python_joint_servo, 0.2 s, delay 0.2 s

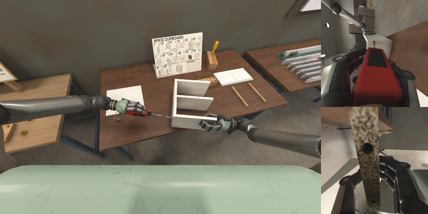R joints 41 62 -103 75 38 70 -25, 425 -248 114, 12 99 0, -99 12 -2, 9, tips 0 -14 144, 23 14 146, 0 13 146, -23 13 146. L joints 70 55 -113 93 -3 49 48, 464 103 158, -9 -96 -26, 2 26 -97, 35, tips 0 26 145, 23 -25 146, 0 -27 146, -23 12 137. Torso joints 804. Base. Head 0 57. Camera 124 1 737, 54 0 -84, 0 -100 0
right.servo_j([0.719, 1.078, -1.802, 1.301, 0.667, 1.230, -0.428])
right.gripper.move(0.009)
right.move_thumb(0.000, -0.014, 0.144)
right.move_index(0.023, 0.014, 0.146)
right.move_middle(0.000, 0.013, 0.146)
right.move_ring(-0.023, 0.013, 0.146)
left.servo_j([1.215, 0.967, -1.972, 1.629, -0.054, 0.849, 0.834])
left.gripper.move(0.035)
left.move_thumb(0.000, 0.026, 0.145)
left.move_index(0.023, -0.025, 0.146)
left.move_middle(0.000, -0.027, 0.146)
left.move_ring(-0.023, 0.012, 0.137)
torso.move(0.804)
base.move(0.000, 0.000, 0.000)
head.move(0.001, 1.000)

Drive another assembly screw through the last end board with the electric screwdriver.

right.servo_j([0.718, 1.078, -1.805, 1.303, 0.665, 1.220, -0.429])
right.gripper.move(0.000)
right.move_thumb(0.000, 0.021, 0.121)
right.move_index(0.023, -0.007, 0.136)
right.move_middle(0.000, -0.007, 0.137)
right.move_ring(-0.023, -0.009, 0.135)
left.servo_j([0.959, 0.906, -1.854, 1.458, 0.151, 1.007, 0.857])
left.gripper.move(0.021)
left.move_thumb(0.000, -0.010, 0.127)
left.move_index(0.023, 0.001, 0.136)
left.move_middle(0.000, 0.004, 0.133)
